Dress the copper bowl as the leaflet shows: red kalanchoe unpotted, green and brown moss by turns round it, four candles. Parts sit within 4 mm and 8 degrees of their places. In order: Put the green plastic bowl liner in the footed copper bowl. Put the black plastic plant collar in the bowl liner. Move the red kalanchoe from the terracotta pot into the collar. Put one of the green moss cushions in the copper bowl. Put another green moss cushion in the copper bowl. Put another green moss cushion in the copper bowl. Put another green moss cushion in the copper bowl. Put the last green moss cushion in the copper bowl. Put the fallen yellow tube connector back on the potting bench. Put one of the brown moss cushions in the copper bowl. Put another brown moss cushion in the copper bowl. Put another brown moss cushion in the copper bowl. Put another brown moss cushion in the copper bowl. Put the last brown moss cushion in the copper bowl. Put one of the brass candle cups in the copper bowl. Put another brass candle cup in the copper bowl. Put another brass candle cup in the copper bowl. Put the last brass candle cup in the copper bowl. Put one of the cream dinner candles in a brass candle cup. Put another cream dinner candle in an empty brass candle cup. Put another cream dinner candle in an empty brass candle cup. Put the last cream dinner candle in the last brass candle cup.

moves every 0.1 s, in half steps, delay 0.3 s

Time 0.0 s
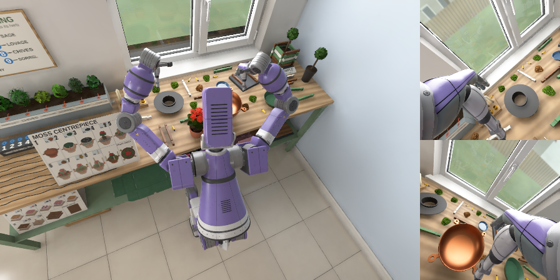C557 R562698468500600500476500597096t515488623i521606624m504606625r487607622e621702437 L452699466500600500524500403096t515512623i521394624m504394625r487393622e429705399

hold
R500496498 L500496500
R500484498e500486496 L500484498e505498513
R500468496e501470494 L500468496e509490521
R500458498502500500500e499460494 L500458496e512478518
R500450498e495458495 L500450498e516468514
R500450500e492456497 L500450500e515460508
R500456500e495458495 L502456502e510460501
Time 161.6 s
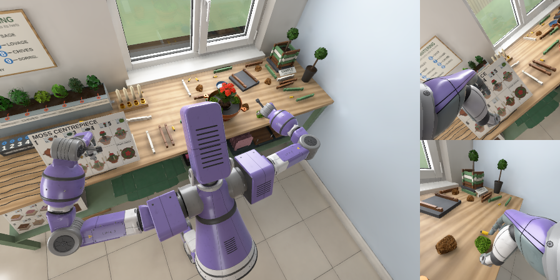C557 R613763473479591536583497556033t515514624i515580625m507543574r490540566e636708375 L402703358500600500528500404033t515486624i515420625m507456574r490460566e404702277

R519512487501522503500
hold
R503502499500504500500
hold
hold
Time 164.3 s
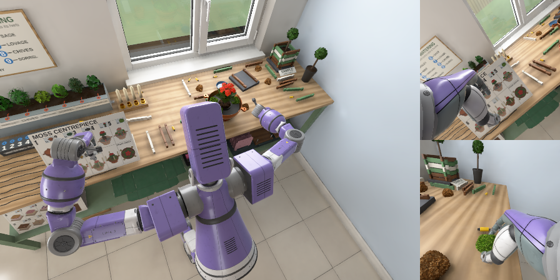C557 R616781483488590542596500527024t515519624i515573625m507544571r490540564e626717389 L402703358500600500528500404033t515486624i515420625m507456574r490460566e404702277

R500452500
R494428494500498500500
R480418485500494500500t501506500i500494499m500501499
R463424473500488500500
R443436462500480500500
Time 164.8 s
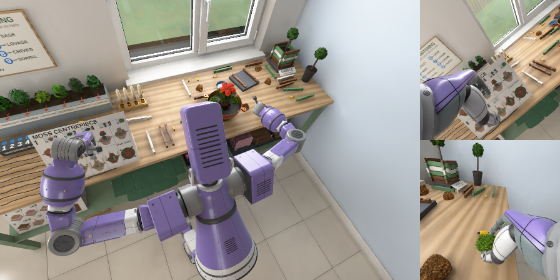C557 R616774483488590542596500527023t515520624i515573625m507544567r490541559e627716389 L402703358500600500528500404033t515486624i515420625m507456574r490460566e404702277

R431446454500476500500
R427448448499476502500
R427448448497476501500
R428448451498476499500
R426448450500474500500
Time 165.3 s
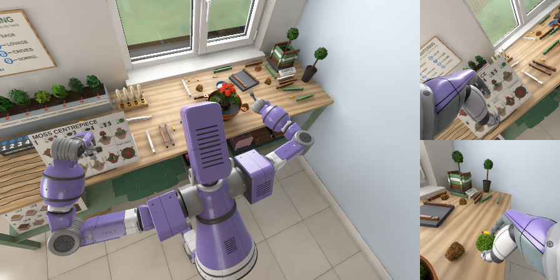C557 R602756473482590540591499542022t516521624i515572625m507545566r490541559e632710383 L402703358500600500528500404033t515486624i515420625m507456574r490460566e404702277

R426450450499474502500
R427460465497478501500
R430480489497484501500t500506499i501494499
R438500515499490502500
R452516530500494500500e468512546
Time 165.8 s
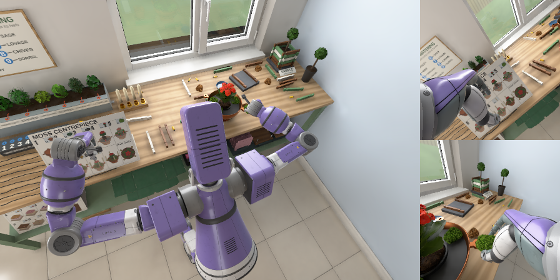C557 R582741459473590535579499561022t516521624i515572625m507545566r490541559e634708379 L402703358500600500528500404033t515486624i515420625m507456574r490460566e404702277

R470518528e474506534
R487508515
hold
hold
hold
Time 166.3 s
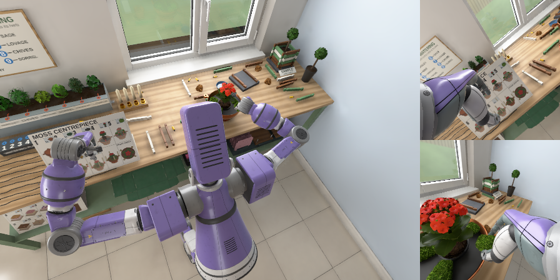C557 R569743463471590532575500567021t515522624i515571625m507545566r490541559e627710389 L402703358500600500528500404033t515486624i515420625m507456574r490460566e404702277

R487518515
R474538527
R472550527
R480550521
R491538510
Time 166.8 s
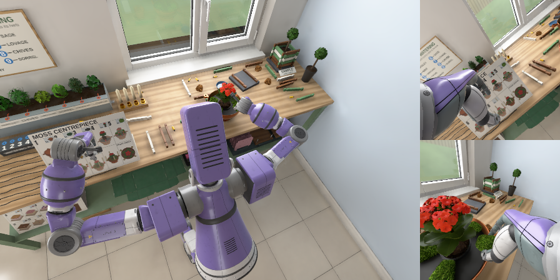C557 R567745465471590532574500567021t515522624i515571625m507545566r490541559e626711391 L403703358500600500528500404033t515486624i515420625m507456574r490460566e404702277

R497528503
R497522501
R500520500
R500512500
hold
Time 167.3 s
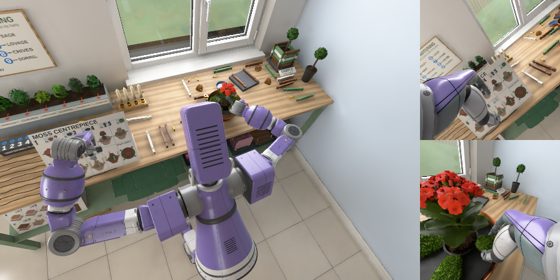C557 R564756469471590533574500567021t515522624i515571625m507545566r490541559e622715395 L402703358500600500528500404033t515486624i515420625m507456574r490460566e404702277

hold
Rt500504499i500496499
Rt500501500i500499500
Rt500499500i500501500
Rt500499500i500502500
Rt500498500i500502500
Rt500497500i500502500
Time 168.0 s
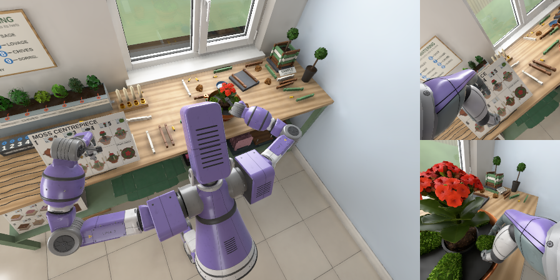C557 R564758469471590533575500567021t515522624i515571625m507545566r490541559e622716395 L402703358500600500528500404033t515486624i515420625m507456574r490460566e404702277

Rt500494500i500505500m500500501r500500501
Rt500494500i500506500m500499504r500499504
Rm500499505r500499505
Rm500500505r500499505
Rm500500504
